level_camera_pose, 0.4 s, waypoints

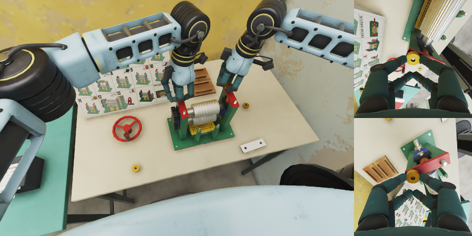R 158 424 376, -17 99 4, -22 0 -98, 21, tips 19 -18 131, 19 19 131, -19 7 127, -19 -7 128. L -5 423 323, -14 98 -10, 59 0 -81, 20, tips 19 18 131, 19 -18 131, -19 -6 127, -19 6 127. Base. Camera 651, 0 87 50, 100 0 0
R539606344483599504478500402021t500500500i500500500m500500500r500500500 L499606331486598490559500419020t500500500i500500500m500500500r500500500 B500500500

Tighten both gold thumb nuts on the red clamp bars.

R542606347496599517403500478005t500509497i500486495m500499500r500502500 L499606335484598508453500412005t500488496i499518493m500505497r500495497
